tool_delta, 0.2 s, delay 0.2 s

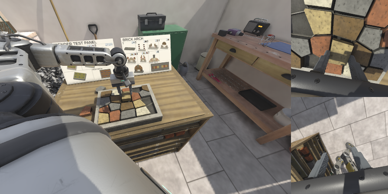R 490 288 -68, 0 100 -1, 13 -1 -99, 58. L -112 389 393, 0 100 1, -98 0 -21, 47. Base. Head 37 47. Camera 496, 0 73 68, 100 0 0

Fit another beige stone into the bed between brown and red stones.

L500501515500500500490 B500500500
